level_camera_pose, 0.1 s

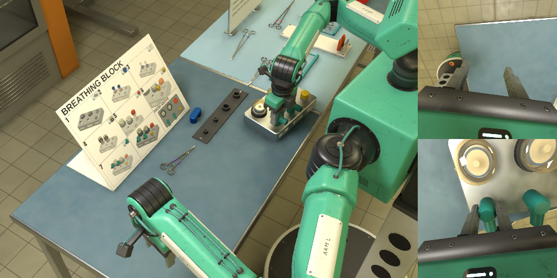R 222 1087 1061, -1 100 0, 68 0 73, 29. L -115 976 521, 1 100 0, -69 1 72, 62. Base. Camera 1158, 0 75 67, 100 0 0
R555772515499600500568500573029 L471744380501600500431501572062 B500500500

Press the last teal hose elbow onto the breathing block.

R555771515499600500568500573044
